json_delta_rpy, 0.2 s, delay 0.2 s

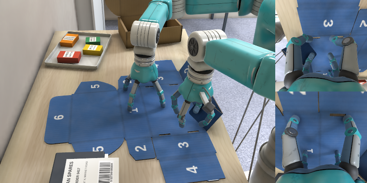R 517 -129 13, 0 0 -100, -66 75 0, 126, tips 0 -71 123, 72 0 123, 0 72 123, -72 0 123. L 433 37 57, 7 -2 -100, 78 63 4, 59, tips 0 36 123, 36 0 123, 0 -36 123, -36 0 123. Base. Camera 698 552 573, -18 -77 -61, -97 23 0

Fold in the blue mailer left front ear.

{"right": {"grip": 0.91, "thumb": {"thumb_x": 0.0, "thumb_y": -1.7, "thumb_z": -0.3}}, "left": {"position": {"x": 8.5, "y": 7.9, "z": 6.0}, "grip": 0.48}}
